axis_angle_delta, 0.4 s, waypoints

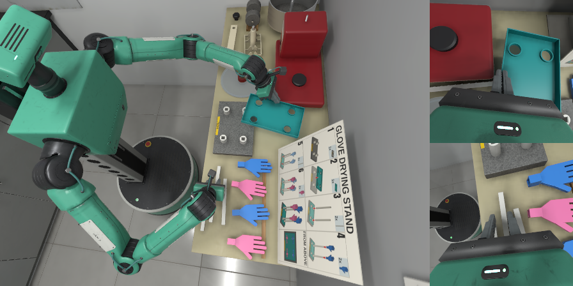R 530 -194 849, 5 58 -81, 100 -8 0, 27. L 790 172 891, 52 -14 -84, -27 -96 0, 2. Base. Camera 662 -399 1739, -15 39 -91, 99 7 -13

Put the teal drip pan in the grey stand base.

right position: 0.0 -0.1 0.0; rotation: 0.77 0.22 -0.60 0.5
left position: -4.9 -1.3 1.0; rotation: -0.08 0.24 -0.97 31.4; gripper: 0.0
base: 0.0 0.0 0.0
